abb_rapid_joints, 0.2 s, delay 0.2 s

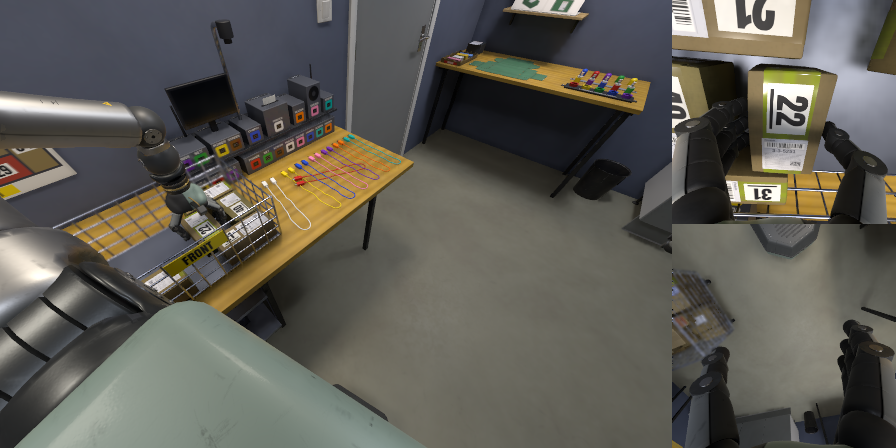R joints 165 38 -141 108 -84 51 75, 439 -305 394, 0 0 -100, 48 88 0, 126, tips 0 -75 145, 23 74 147, 0 74 147, -23 74 147. L joints 6 111 -33 103 -59 15 86, 340 608 76, 0 -1 -100, -97 24 0, 81, tips 0 52 145, 23 -47 147, 0 -47 147, -23 -47 147. Torso joints 690. Base. Head 29 49. Camera 122 39 614, 58 32 -75, 48 -88 0
T_ROB_R: MoveAbsJ [164.8,38.4,-141.1,107.9,-83.6,50.7,75.0], vmax, fine, tool0;
T_ROB_R: g_MoveTo 126.1;
T_ROB_R: Set_thumb [0.0,-75.3,145.1];
T_ROB_R: Set_index [23.0,73.6,146.7];
T_ROB_R: Set_middle [0.0,73.7,146.7];
T_ROB_R: Set_ring [-23.0,73.7,146.7];
T_ROB_L: MoveAbsJ [5.6,111.1,-32.8,103.3,-59.5,14.9,86.1], vmax, fine, tool0;
T_ROB_L: g_MoveTo 81.2;
T_ROB_L: Set_thumb [0.0,51.9,144.9];
T_ROB_L: Set_index [23.0,-47.1,146.8];
T_ROB_L: Set_middle [0.0,-47.0,146.8];
T_ROB_L: Set_ring [-23.0,-46.9,146.6];
Set_torso [689.6];
Set_base [0.0,0.0,0.0];
Set_head [28.6,48.7];

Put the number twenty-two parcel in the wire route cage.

T_ROB_R: MoveAbsJ [164.8,38.4,-141.1,108.0,-83.7,50.8,75.0], vmax, fine, tool0;
T_ROB_L: MoveAbsJ [16.3,115.0,-45.1,107.4,-48.6,15.4,86.6], vmax, fine, tool0;
T_ROB_L: g_MoveTo 81.8;
T_ROB_L: Set_thumb [0.0,51.3,144.9];
T_ROB_L: Set_index [23.0,-47.6,146.8];
T_ROB_L: Set_middle [0.0,-48.6,146.8];
T_ROB_L: Set_ring [-23.0,-48.3,146.6];
